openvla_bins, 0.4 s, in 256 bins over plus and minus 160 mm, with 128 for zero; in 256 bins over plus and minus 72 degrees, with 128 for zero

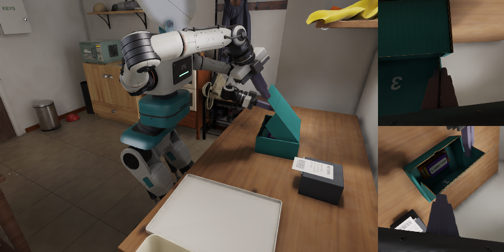R 284 -113 818, 57 63 53, 71 -70 7, 0. L 426 -76 1050, 91 35 -24, 36 -35 86, 2. Base. Camera 519, -2 -90 -44

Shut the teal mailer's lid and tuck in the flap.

171 111 176 157 143 155 0 128 128 128 128 128 128 0 128 128 128
